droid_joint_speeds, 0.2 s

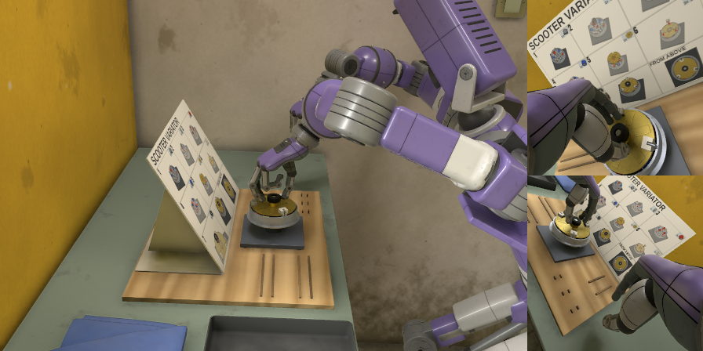R joints 140 84 -87 122 97 -65 5, 472 -271 149, 1 0 -100, 82 57 1, 14, tips 15 26 125, 15 67 125, 6 43 75, -10 40 66. L joints 154 14 -110 107 76 -82 112, 532 -16 114, 0 0 -100, -95 -31 0, 38, tips 15 -20 124, 24 -73 126, 7 -73 125, -10 -41 65. Torso joints 253. Base. Camera 440 1114 657, 9 -91 -40, -99 -11 2

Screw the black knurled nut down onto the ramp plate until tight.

[0.01, 0.00, 0.01, 0.00, 0.01, -0.01, 0.00, 0.85, 0.000, 0.000, 0.000, 0.000, 0.000, 0.000, 0.000, 0.000, 0.000, 0.000, 0.000, 0.000, -0.22, -0.47, 0.18, -0.67, 0.48, -1.00, 1.19, 0.60, 0.000, 0.000, 0.000, 0.000, 0.000, 0.000, 0.000, 0.000, 0.000, 0.000, 0.000, 0.000, -0.003, 0.000, 0.000, 0.00]
